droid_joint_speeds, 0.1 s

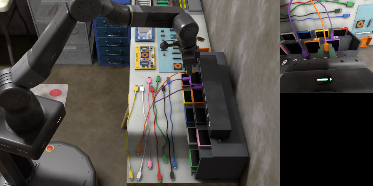R joints -37 51 54 -3 66 19, 648 346 196, 16 6 -99, -33 95 1, 15. Torso joints 485. Camera 757 -610 1158, -21 62 -76, 95 32 0

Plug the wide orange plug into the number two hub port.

[0.04, 0.04, -0.06, 0.01, 0.01, -0.04, 1.00, 0.000]
